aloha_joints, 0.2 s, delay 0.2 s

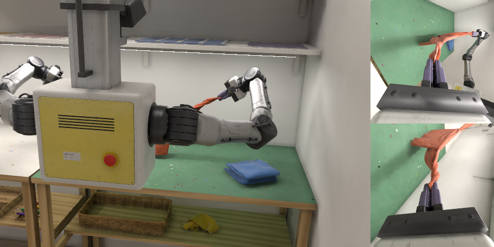R joints 67 43 -33 69 106 -89 -150, 643 -324 1097, 21 81 -55, 3 55 83, 3. L joints 84 53 -67 56 131 -85 -7, 645 401 1098, 21 -81 -54, -31 -58 75, 4. Torso joints 356. Base. Camera -984 -388 1456, 95 13 -29, 14 -99 3
[1.473, 0.922, -1.161, 0.976, 2.279, -1.481, -0.117, 0.04, 1.174, 0.755, -0.573, 1.201, 1.857, -1.553, -2.617, 0.03, 0.356, 0.000, 0.000, 0.000]

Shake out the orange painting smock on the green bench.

[1.456, 0.872, -1.176, 0.886, 2.263, -1.485, -0.162, 0.06, 1.169, 0.721, -0.588, 1.128, 1.823, -1.547, -2.666, 0.00, 0.356, 0.000, 0.000, 0.000]
